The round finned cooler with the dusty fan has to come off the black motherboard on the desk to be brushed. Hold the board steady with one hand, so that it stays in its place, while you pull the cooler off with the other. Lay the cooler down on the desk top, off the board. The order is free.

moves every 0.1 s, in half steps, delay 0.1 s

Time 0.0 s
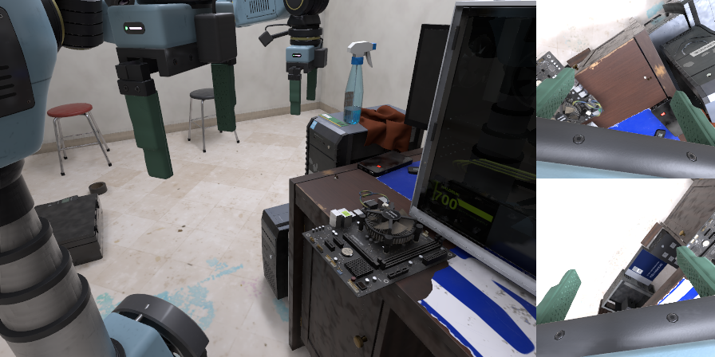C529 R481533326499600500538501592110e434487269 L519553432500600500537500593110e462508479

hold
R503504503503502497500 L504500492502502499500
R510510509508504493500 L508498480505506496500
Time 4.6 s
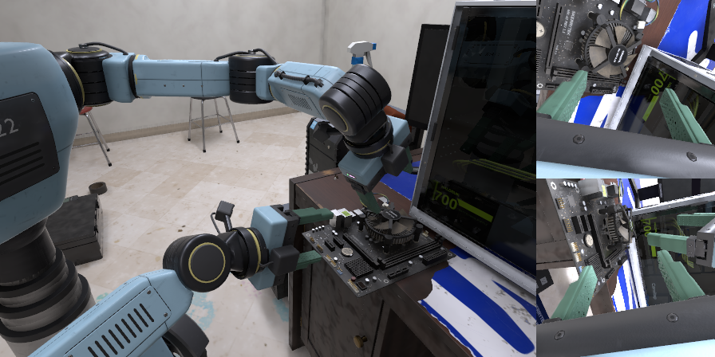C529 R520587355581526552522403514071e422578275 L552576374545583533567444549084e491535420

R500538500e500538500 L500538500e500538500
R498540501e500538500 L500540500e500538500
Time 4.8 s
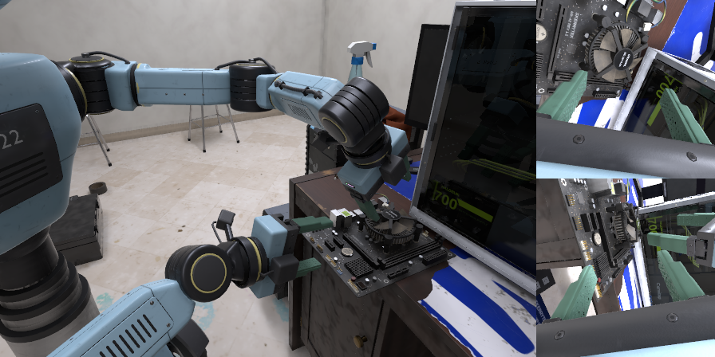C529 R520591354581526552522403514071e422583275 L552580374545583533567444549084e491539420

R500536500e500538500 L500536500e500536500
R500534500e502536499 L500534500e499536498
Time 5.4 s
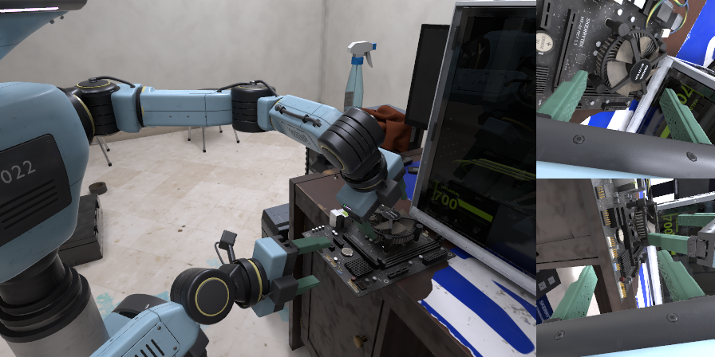C529 R520600354582526552522403514071e422594274 L552589374545583533567444549084e491550420

hold
hold
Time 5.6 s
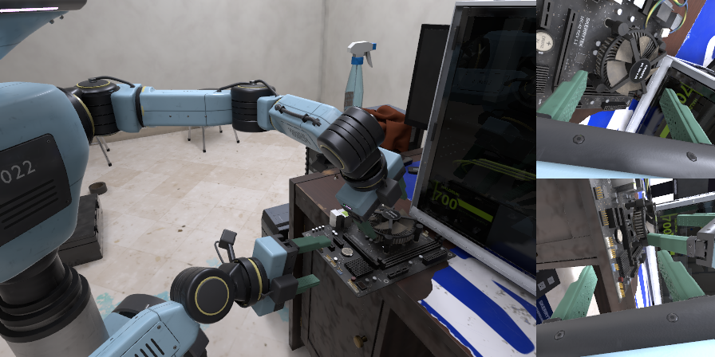C529 R520600355582526552522403514071e423593274 L552589374545583533567444549084e491550420

hold
R510510505504500494495 L503508501
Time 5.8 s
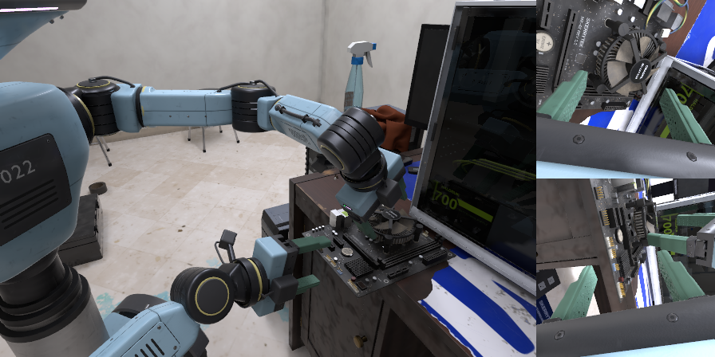C529 R520600355582526552522403514071e423594274 L552589374545583533567444549084e491550420

R523520511508500487485e488540540 L504514505
R541530520512500479500e487556572 L508522510
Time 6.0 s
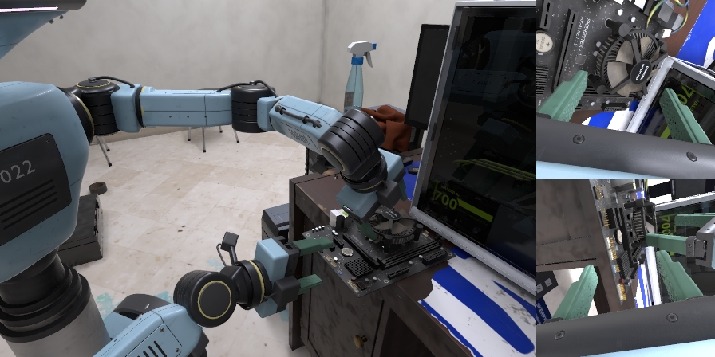C529 R522601355582522552519403512061e422595276 L553590374545583533567444549084e491551420

R556532527516502473488e496546592 L512526511502500499497
R563524536515502476500e515516594 L515528512
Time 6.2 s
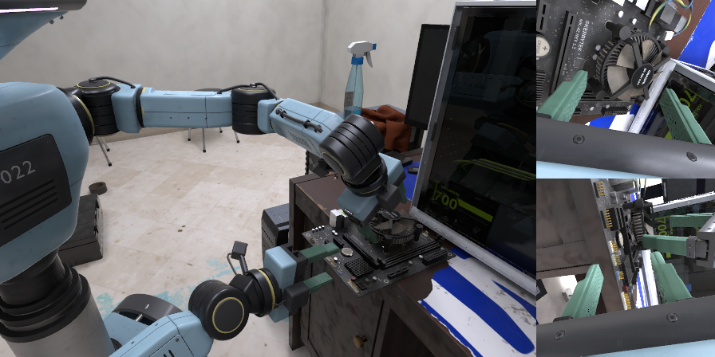C529 R527605358584513554511401507049e421600283 L554593375545583533567444549084e491552421

R562512538511500483493 L512526511
R553502532506500492500 L510522509
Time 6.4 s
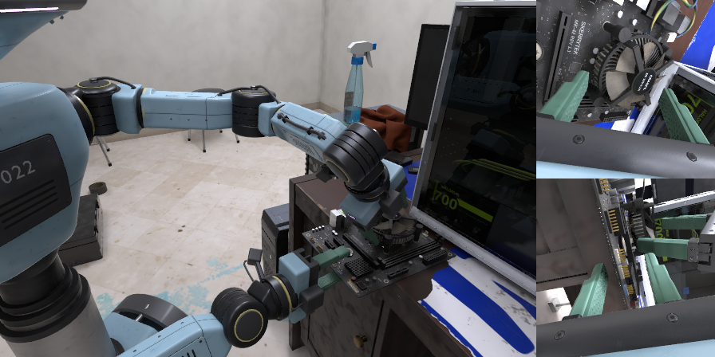C529 R534607362584503554502400501037e422602293 L555596376545583534567444549081e491553421

R539500522 L509518508
R524500513 L506512504
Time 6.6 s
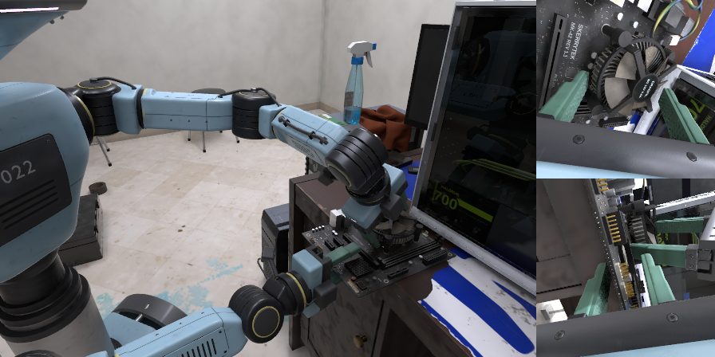C529 R539607366584500554500400500036e427599300 L556598377545583534567444549081e491554421

R513500508500502500464e513484513 L503508503500500500491
L503506501
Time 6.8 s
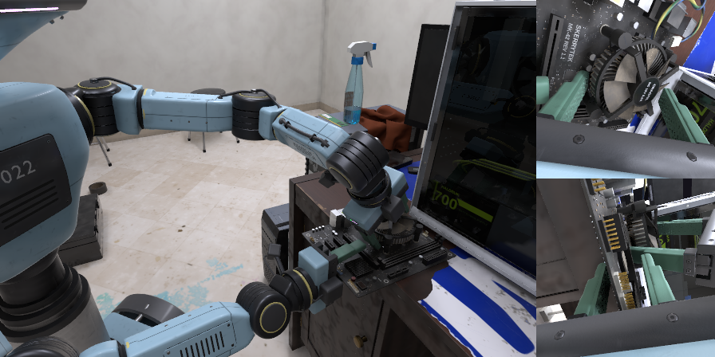C529 R541607367584500554500400500030e429596303 L557599378545583534567444549074e490555421

L500506500
hold
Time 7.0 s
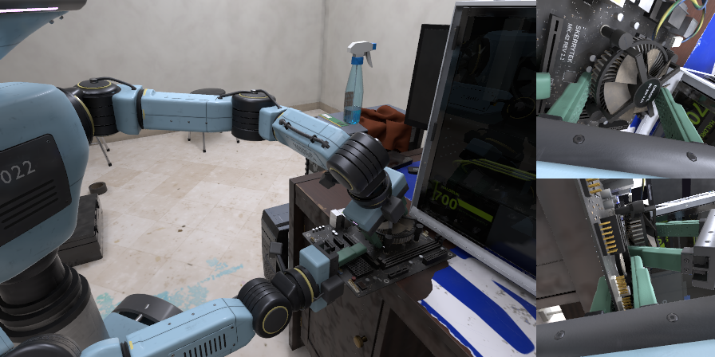C529 R542607367585499553500400499014e430595304 L557599378545583534567444549072e490555421

hold
L499504498499500503460
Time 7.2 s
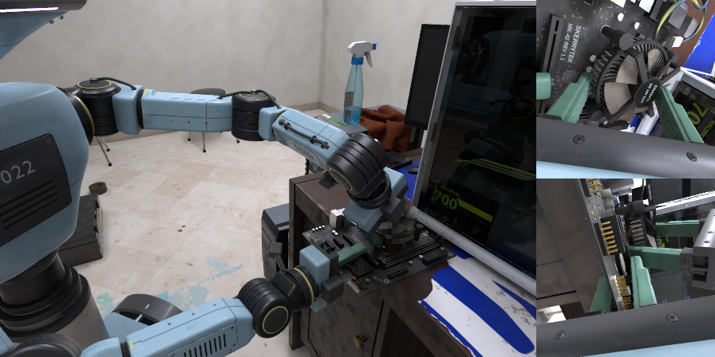C529 R542607367585499553500400499014e430595304 L557599378546582534566443549072e490555421

L499504498499500503460
L499504498499500503490
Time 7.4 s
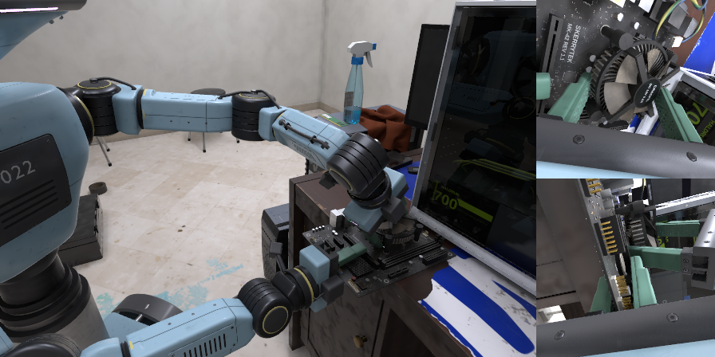C529 R542607367585499553500400500014e430595304 L557599378545582534566443549071e490555421

L499504498499500503490
L499504498498500501490
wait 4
R501512496498500505500 L503492501
R501522491496502508500 L505482502499500498500
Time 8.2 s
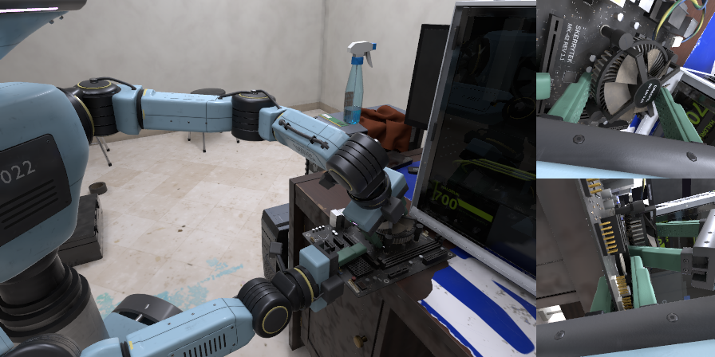C529 R542607367585499553500400500014e430595304 L557599378546582534566443549071e490555421

R502534487494502513500 L508472504
R500546481491504516500 L508462506499498496500
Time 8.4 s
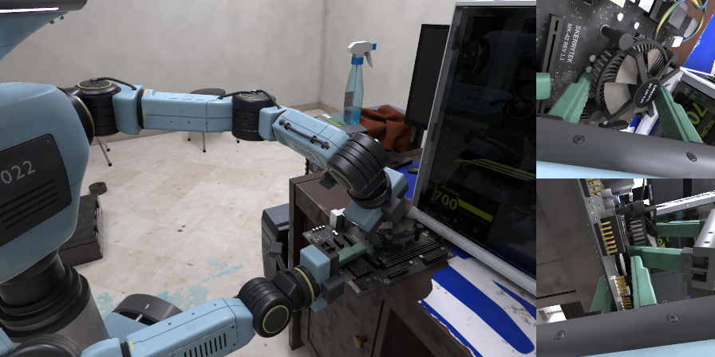C529 R542607367585500553500400500014e430595304 L557599378546582534566443549071e490555422

R499548479 L509448508500498494500
L506432511503498490500
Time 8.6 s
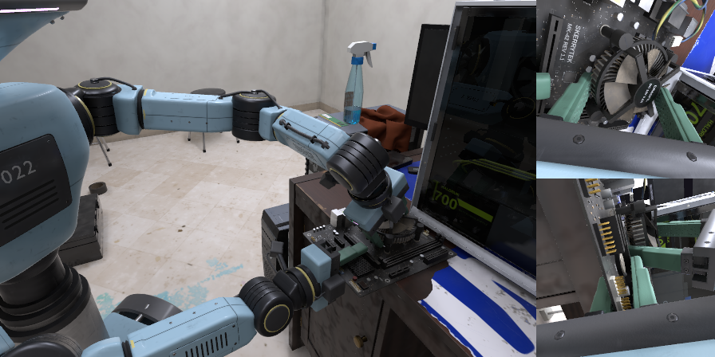C529 R542607367584500553500400500014e431594304 L557599378546582534566443549071e490555422

L501404516506496485500
R496558476 L500382519507494483500
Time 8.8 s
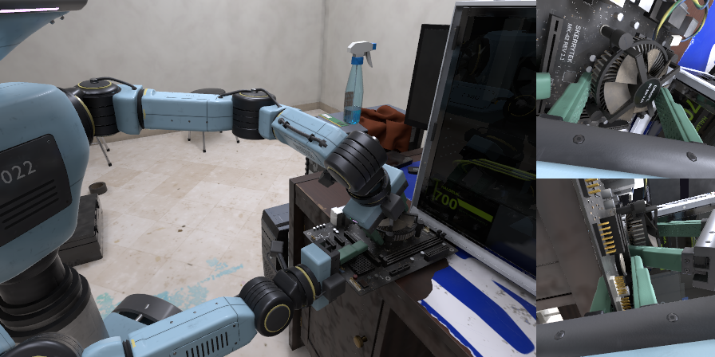C529 R542605368584498554498400499015e431594304 L557597379548580535564440548071e491554422

R498538488493504515500 L493432504501498497500
R501526496496502508500 L500474500497502510500
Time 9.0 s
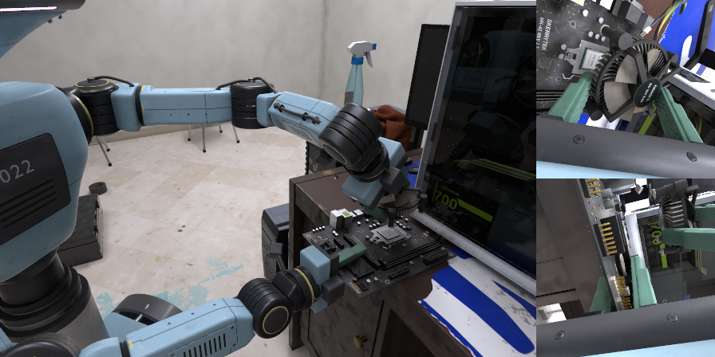C529 R542607366585501553500400500014e430595303 L557583381553576538559435548071e491549424

R502516499499500504500 L499492498495504516500
R501506504501498502500 L499498498494504515500
